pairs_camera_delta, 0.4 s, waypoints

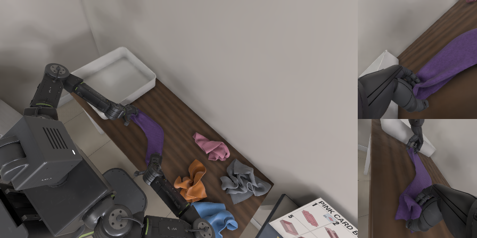R -141 240 999, -13 45 88, 8 -88 46, 43, tips 12 11 105, 18 67 105, 3 68 105, -10 68 103, -23 70 92. L -280 -16 1108, -13 45 88, -62 66 -43, 40, tips 13 -13 105, 17 -65 105, 3 -66 105, -10 -66 102, -23 -68 92. Base. Camera 1828, 13 -45 -89

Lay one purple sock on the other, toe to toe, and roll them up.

R: position x=+4 y=-12 z=-24 rotation rx=+1.0 ry=-2.6 rz=-4.4 grip=+7 thumb thumb_x=+0 thumb_y=-5 thumb_z=+0 index index_x=+0 index_y=+5 index_z=+0 middle middle_x=+0 middle_y=+5 middle_z=+0 ring ring_x=+0 ring_y=+5 ring_z=+0 little little_x=+0 little_y=+4 little_z=+0 | L: position x=+10 y=-16 z=-38 grip=+8 thumb thumb_x=+0 thumb_y=+5 thumb_z=+0 index index_x=+0 index_y=-4 index_z=+0 middle middle_x=+0 middle_y=-4 middle_z=+0 ring ring_x=+0 ring_y=-5 ring_z=+0 little little_x=+0 little_y=-4 little_z=+0 | base forward=+0 left=+0 turn_left=+0.0
